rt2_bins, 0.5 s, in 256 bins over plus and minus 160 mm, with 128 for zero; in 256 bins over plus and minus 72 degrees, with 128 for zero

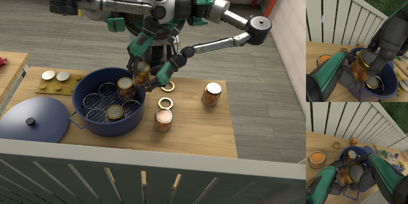R 424 -115 239, 1 0 -100, 61 -79 0, 66, tips 11 7 124, 25 88 125, 7 89 126, -10 43 56, -22 42 51. L 431 -109 167, -24 -81 -53, -96 28 1, 71, tips 11 -3 124, 24 -89 126, 6 -90 125, -10 -43 56, -22 -42 51. Base. Camera 1051 -174 854, -58 10 -81, 15 99 2

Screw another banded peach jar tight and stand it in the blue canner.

0 128 128 128 128 128 118 120 130 130 127 128 127 128 128 127 127 128 128 128 128 128 128 128 128 128 128 128 128 105 130 128 127 128 128 128 128 128 128 128 128 128 128 128 128 128 128 128
